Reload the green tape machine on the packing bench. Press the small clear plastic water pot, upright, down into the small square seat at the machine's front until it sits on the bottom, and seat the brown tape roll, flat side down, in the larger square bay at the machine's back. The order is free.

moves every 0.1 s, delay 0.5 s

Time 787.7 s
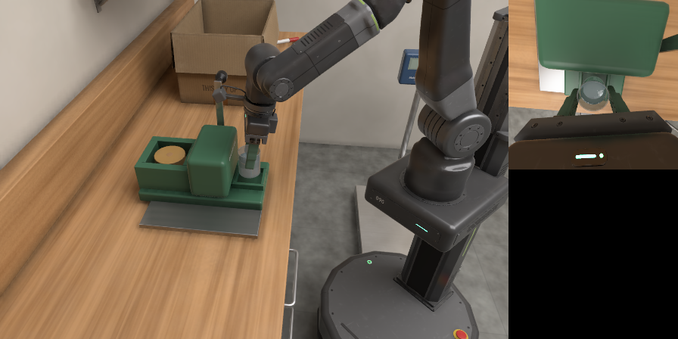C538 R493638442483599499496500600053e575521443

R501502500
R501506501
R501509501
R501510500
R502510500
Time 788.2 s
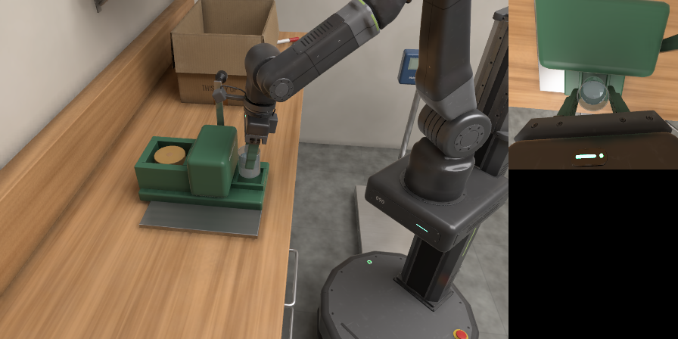C538 R493638441483599499496500600053e575521443

R502510500500501501500
R501511500500505500500
R501509500500511499500
R501507500500515499500
R501506500500517500500
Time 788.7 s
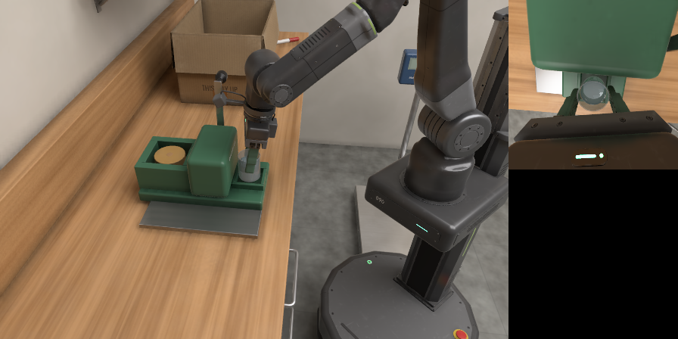C538 R493641442483599500496500600053e572522442

R501505500500517500500
R501505500500514500500
R501507500500509499500
R501509500
hold
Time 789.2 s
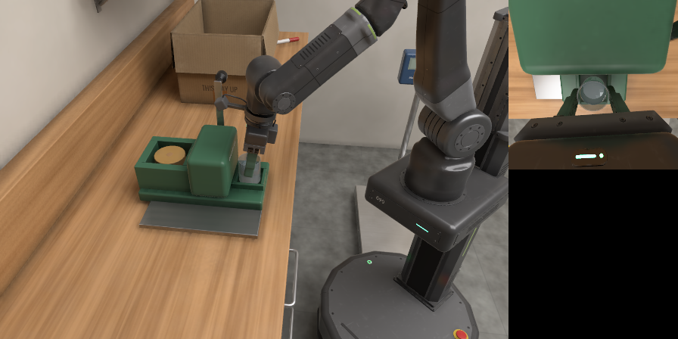C538 R493644442482598503516500599053e571523441

hold
R501505500
R501501500500502499513
R501500500
hold
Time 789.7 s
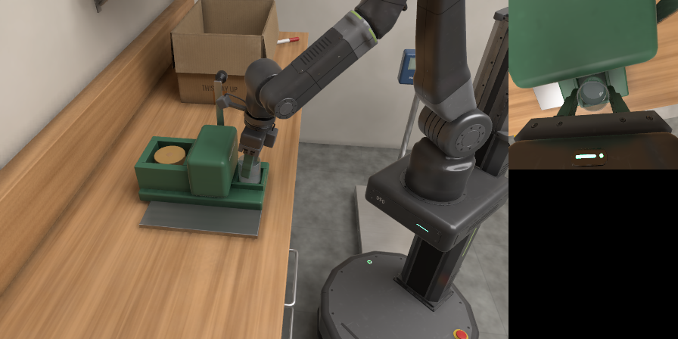C538 R493645442483598505528500596053e570523440

hold
R501498500500500500500
R501493500
R501485500
R502475500
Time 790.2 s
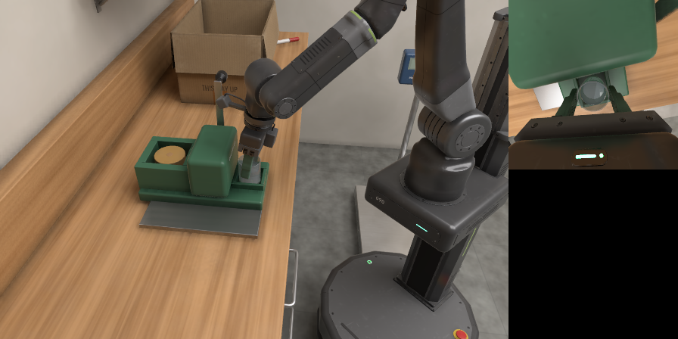C538 R493645442484598505529500596066e570524440

R503467500500500500540
R508461499500500500540
R514459498500500500540
R521463497500500500540
R523471497500500500540
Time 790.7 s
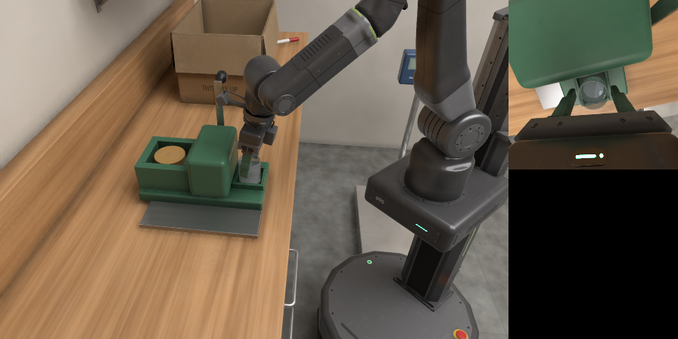C538 R493640442484599505529500596066e574522441

R519480498500500500523
R513487499
R507494499
hold
hold
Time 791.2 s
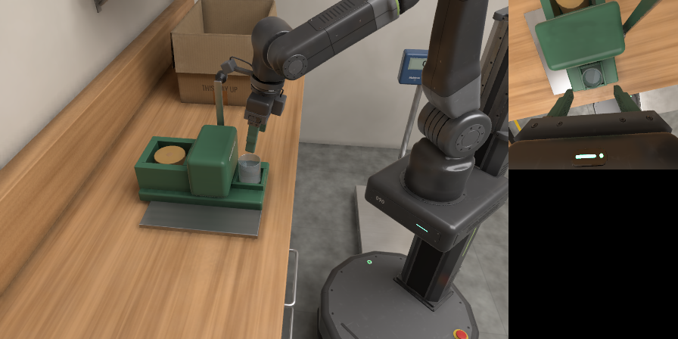C538 R501619441483598505529500596106e591516445

hold
hold
hold
hold
hold
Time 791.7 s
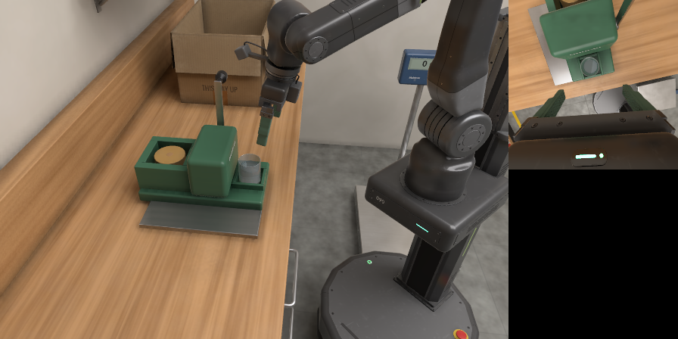C538 R505616440483598505529500596110e596515446

R500500500
hold
R500500501
hold
hold
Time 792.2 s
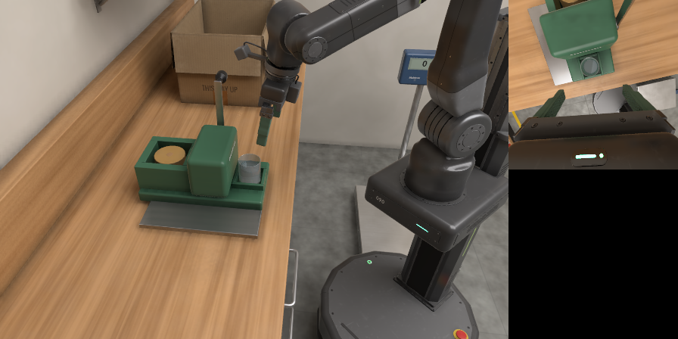C538 R504616440483598505529500596110e595515446

hold
hold
hold
hold
hold
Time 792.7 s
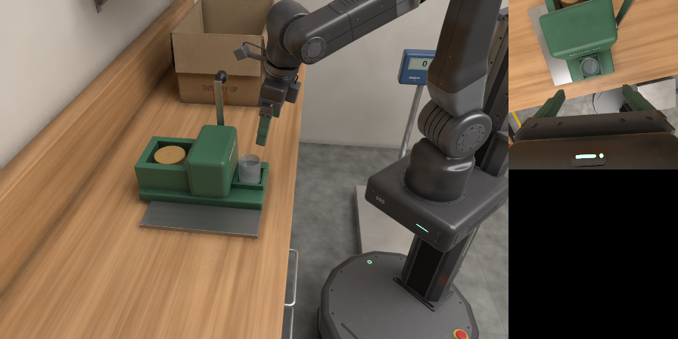C538 R504616440483598505529500596110e595515446

hold
hold
hold
hold
hold
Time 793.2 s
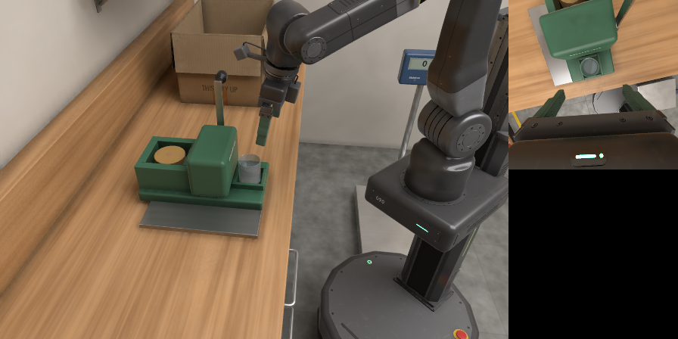C538 R504616440483598505529500596110e595515446

hold
hold
hold
hold
hold
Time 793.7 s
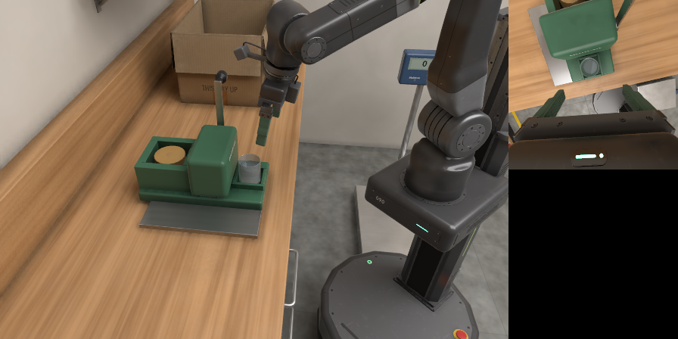C538 R504616440483598505529500596110e595515446

hold
hold
hold
hold
hold
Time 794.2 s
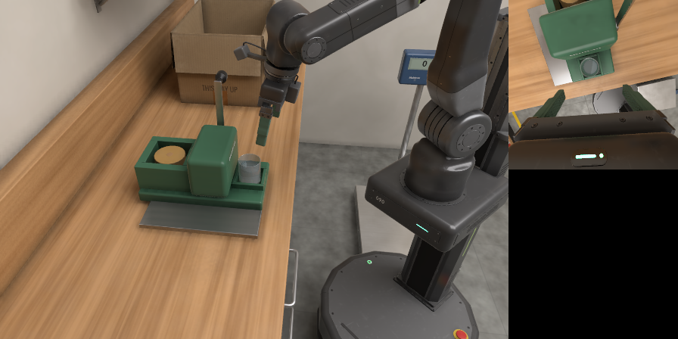C538 R504616440483598505529500596110e595515446

done
